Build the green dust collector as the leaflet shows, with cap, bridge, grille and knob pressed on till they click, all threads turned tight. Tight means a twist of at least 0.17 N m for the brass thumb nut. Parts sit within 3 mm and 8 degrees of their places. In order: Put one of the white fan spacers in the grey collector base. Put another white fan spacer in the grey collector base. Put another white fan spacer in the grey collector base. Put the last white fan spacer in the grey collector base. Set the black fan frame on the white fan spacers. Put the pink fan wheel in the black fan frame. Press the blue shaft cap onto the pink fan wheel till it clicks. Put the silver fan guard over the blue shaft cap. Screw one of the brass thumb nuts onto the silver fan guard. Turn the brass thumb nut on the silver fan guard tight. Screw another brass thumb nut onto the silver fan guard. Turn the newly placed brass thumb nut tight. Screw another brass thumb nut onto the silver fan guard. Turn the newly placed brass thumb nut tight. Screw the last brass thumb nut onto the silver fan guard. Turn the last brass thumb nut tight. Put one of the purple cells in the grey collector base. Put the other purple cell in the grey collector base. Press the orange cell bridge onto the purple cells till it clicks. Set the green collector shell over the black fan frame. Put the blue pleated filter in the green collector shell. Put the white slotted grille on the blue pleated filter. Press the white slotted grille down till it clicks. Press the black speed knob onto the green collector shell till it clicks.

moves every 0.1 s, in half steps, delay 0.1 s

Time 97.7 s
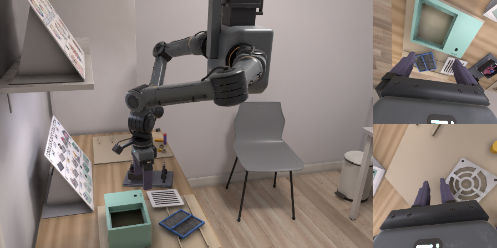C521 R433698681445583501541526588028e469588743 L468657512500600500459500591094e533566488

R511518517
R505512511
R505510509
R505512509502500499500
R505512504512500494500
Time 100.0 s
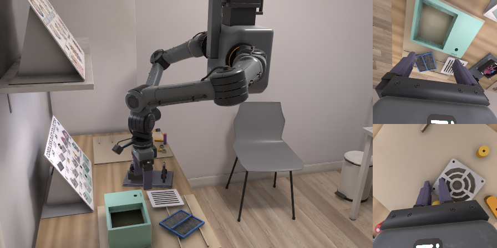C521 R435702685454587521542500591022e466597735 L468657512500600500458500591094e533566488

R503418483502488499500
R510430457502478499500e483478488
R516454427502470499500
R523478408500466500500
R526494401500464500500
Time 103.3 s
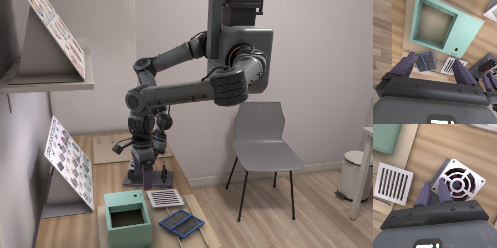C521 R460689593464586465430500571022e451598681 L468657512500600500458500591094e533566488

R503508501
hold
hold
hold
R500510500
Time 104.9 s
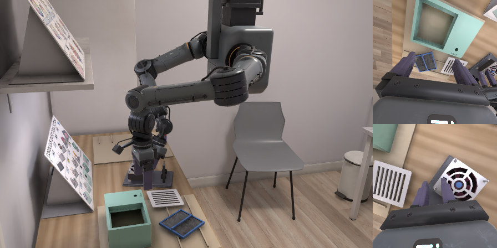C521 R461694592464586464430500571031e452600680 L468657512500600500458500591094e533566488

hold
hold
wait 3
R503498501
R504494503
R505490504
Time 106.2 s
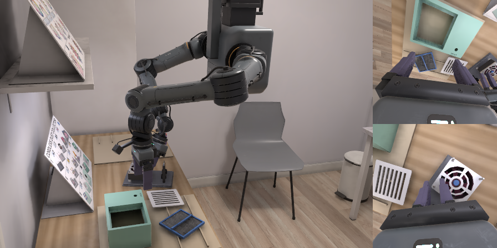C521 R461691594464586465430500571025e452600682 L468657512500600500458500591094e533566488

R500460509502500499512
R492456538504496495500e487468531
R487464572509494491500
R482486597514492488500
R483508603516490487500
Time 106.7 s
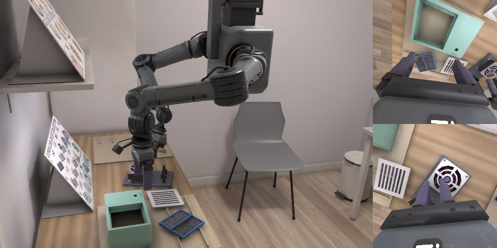C521 R460683602468589467428500570025e449594689 L468657512500600500458500591094e533566488

R482516606516488487500
R483516607513490486500
R481518608514490488500e513470583
R483518607516490487500
R482516606516490487500
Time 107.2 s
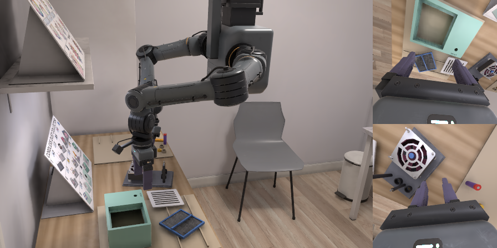C521 R455687634483596479421499561037e452585717 L468657512500600500459500591094e533566488

R481516608515490490500
R482516610517490489500
R483516607517490489500
R480516607517490489500
R483520603515490490500e518482536
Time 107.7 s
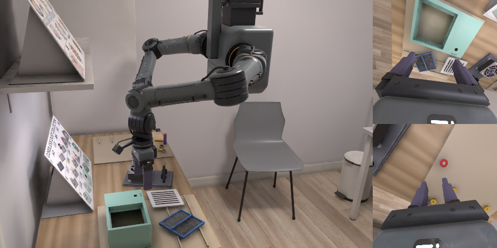C521 R450691661493599491416499554037e458581730 L468657512500600500458500591094e533566488

R487528576512492494500
R490534543509496495500
R497530517
R500518504
R501510502
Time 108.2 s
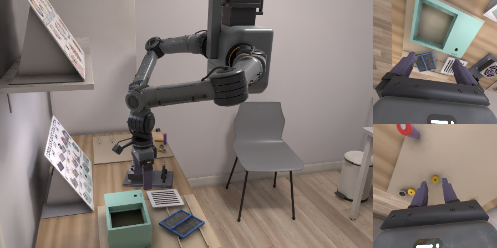C521 R447698679500600500413500549037e460581734 L468657512500600500458500591094e533566488

hold
R499502498
hold
R500500500
hold
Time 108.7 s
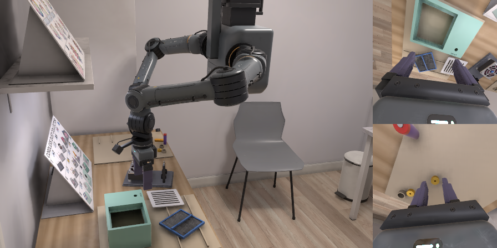C521 R447699679500600500413500549037e460581733 L468657512500600500459500591094e533566488

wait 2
R500512500
R499524503
R501528502500498500500
R500526500
R500518500
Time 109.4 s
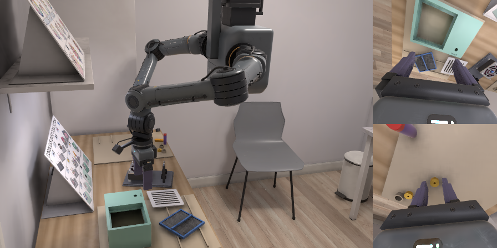C521 R447704679500600500413500548037e459584732 L468657512500600500458500591094e533566488

R500510500
R500504500
hold
R500500500500500500463
hold
hold
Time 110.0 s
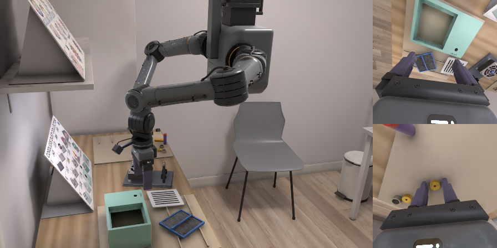C521 R447706679500600500413500548037e459585731 L468657512500600500459500591094e533566488

hold
hold
hold
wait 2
R500480500
R499458498
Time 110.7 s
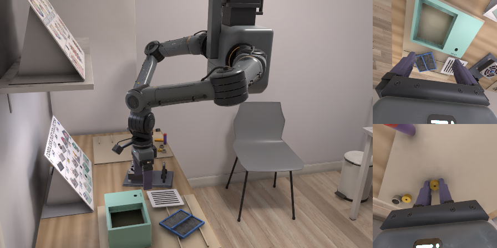C521 R447706679500600500413500548023e459585731 L468657512500600500458500591094e533566488

R498436496500496500500
R499422489499490498500
R497430468499478498500
R495448446500468500500e474472466
R495470428500466500500e464484442
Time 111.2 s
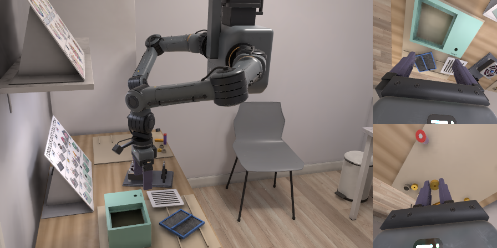C521 R447688674500600500407500537023e460577735 L468658512500600500459500591094e533566488

R494486422500466500500e462494430
R495494420502464499500
R493496420500464500500
R492496419498466501500
R495496420500466500500
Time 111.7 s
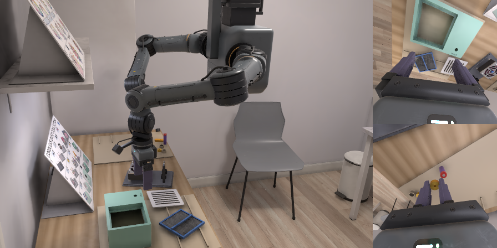C521 R445685653500600500400500505023e450575716 L468657512500600500458500591094e533566488

R495496420500464500500
R495494420500464500500
R493494420498466501500
R492496419498466501500
R493498420500464500500
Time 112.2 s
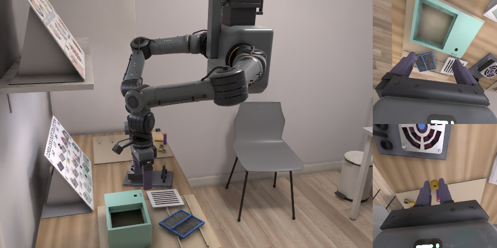C521 R443684630500600500404500471023e445575695 L468657512500600500458500591094e533566488

R495500424500466500500
R497510441500474500500
R497522463500484500500
R499522485498492501500
R500514496
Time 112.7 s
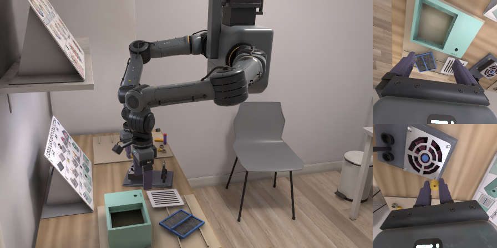C521 R442687614500600500414500449023e446577676 L468657512500600500458500591094e533566488

R501508502
R500504500
hold
hold
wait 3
R501504502502502499500
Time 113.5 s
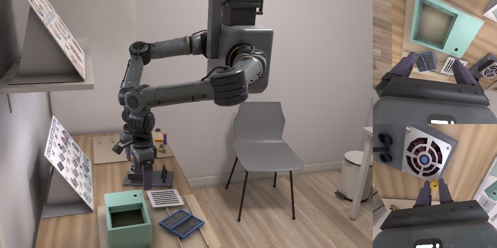C521 R442688614500600499414500449023e446578676 L468657512500600500458500591094e533566488

R501510502
R500510500502500499500
R500508500
R500508500
R500508500
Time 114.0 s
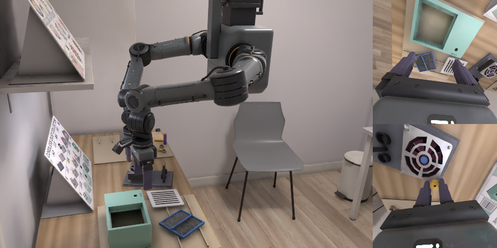C521 R442691615501600501414501449023e447579675 L468657512500600500458500591094e533566488

hold
hold
hold
R500506500
R500512500
R502512499
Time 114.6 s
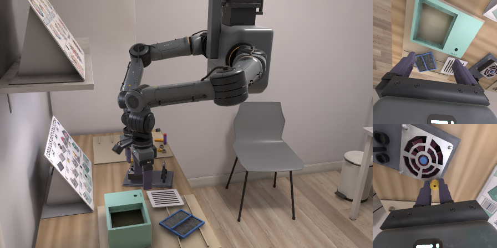C521 R442692615501600501414501449023e447580675 L468657512500600500459500591094e533566488

R500506500
hold
hold
R500500500
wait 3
R500502500500546500500
R500504500500592500500
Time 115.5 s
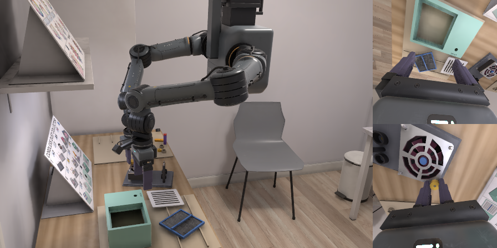C521 R442693615500600501412501453023e447581674 L468657512500600500459500591094e533566488

R500504500500608500500
R500504500500610500500
R500504500500612500500
R500504500500612500500
R500504500500612500500
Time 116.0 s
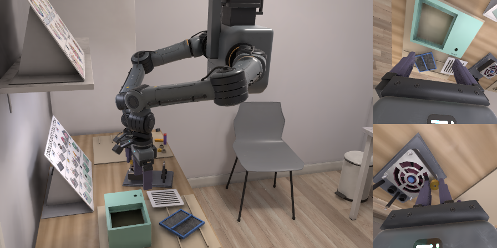C521 R443693615501600500414501551023e448590679 L468657512500600500459500591094e533566488

R500504500500610500500
R500504500500610500500
R500504500500610500500
R500504500500612500500e503508501
R500504500500612500500
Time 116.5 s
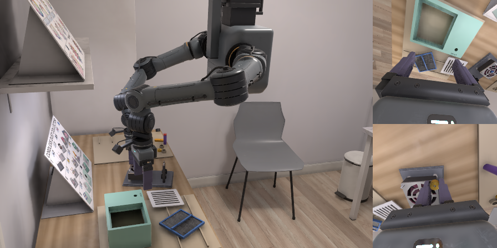C521 R443693615500600499501501600023e451598682 L468657512500600500458500591094e533566488

R498504501500610500500e500500500
R498504501500610500500e499498498
R498504501500612500500e499498498
R498504501500612500500
R498504501500610500500e503504501
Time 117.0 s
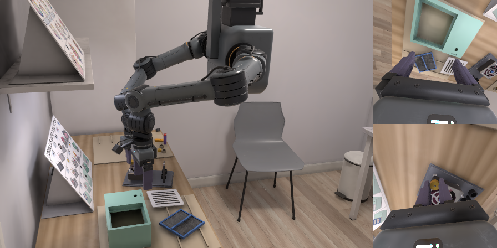C521 R443693614500600499587501549023e451598682 L468657512500600500458500591094e533566488

R498504501500610500500e499496498
R498504501500610500500e499498498
R499504503500612500500e499498498
R499504503500612500500e500500500
R501504502500610500500e499500498
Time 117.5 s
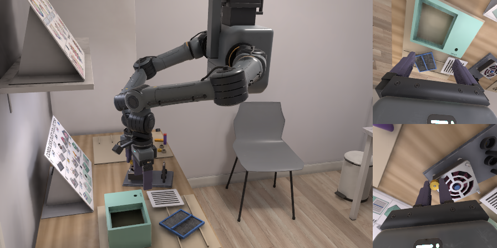C521 R442693614499600500586501449023e451598682 L468657512500600500459500591094e533566488

R501502502500610500500
R501504502500606500510
R501504502500578500507
R501502502500546500500e503506501
R501502502500522500500
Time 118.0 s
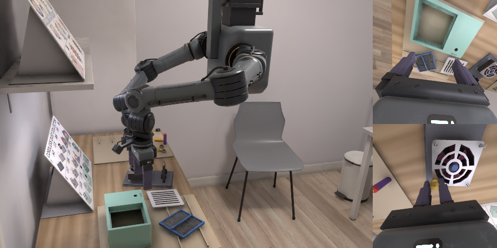C521 R442693615499600501516501401023e452601682 L468657512500600500458500591094e533566488

hold
hold
R499500498
hold
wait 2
R500500500500454500500
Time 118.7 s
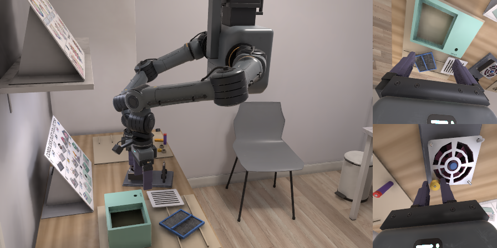C521 R442694615500600501510501401030e452601682 L468657512500600500458500591094e533566488

R500500500500408500500
R499500498500392500500
R500500500500390500500e488468490
R500500500500390500500
R500500500500390500500
